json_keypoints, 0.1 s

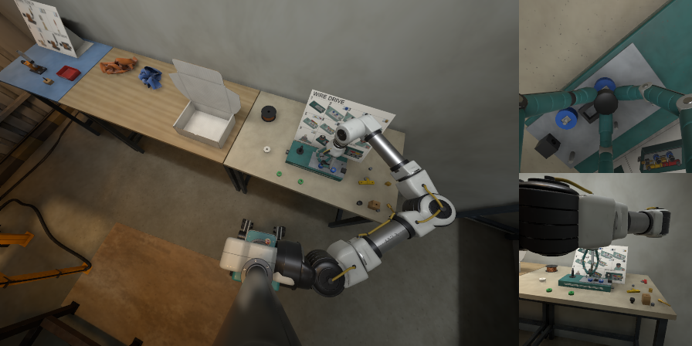R 552 -257 99, 0 0 -100, 98 19 0, 20, tips 0 -16 198, 15 8 199, -14 8 199. Base. Camera 105 -10 956, 35 9 -93, 21 -98 -1
{"arm": {"points": [551.2, -257.5, 219.2, 532.1, -260.8, 99.1, 571.4, -253.2, 99.3], "thumb": [0.0, -16.5, 198.2], "index": [14.8, 8.1, 199.2], "middle": [-13.6, 8.4, 199.2]}, "base": [0.0, 0.0, 0.000]}

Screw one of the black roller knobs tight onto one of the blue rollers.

{"arm": {"points": [551.3, -258.3, 216.0, 539.5, -260.2, 95.9, 564.1, -255.4, 96.0], "thumb": [0.0, -2.8, 193.6], "index": [-7.2, -3.0, 190.2], "middle": [8.1, -1.9, 190.2]}, "base": [0.0, -0.1, 0.000]}
